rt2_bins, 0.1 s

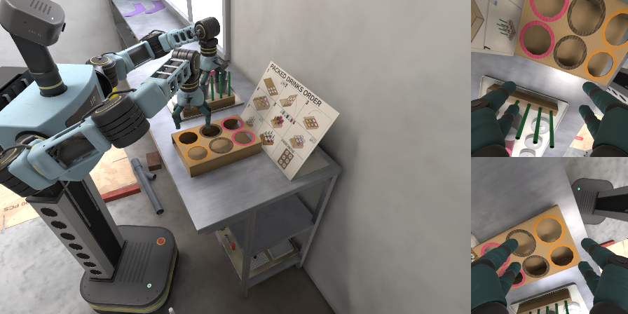R 402 114 1102, 0 0 -100, -100 -9 0, 84, tips 18 -50 132, 19 50 131, -19 50 131, -19 -50 131. L 437 337 1113, 0 0 -100, -64 -77 0, 88, tips 19 52 131, 19 -52 131, -19 -52 131, -19 52 131. Base. Camera 581 -653 1698, -3 71 -70, 100 5 1

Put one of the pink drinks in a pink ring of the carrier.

0 129 128 128 128 128 128 63 128 128 128 128 128 128 128 128 128 128 128 128 129 128 128 128 128 128 54 128 128 128 128 128 128 128 128 128 128 128 128 120 141 122
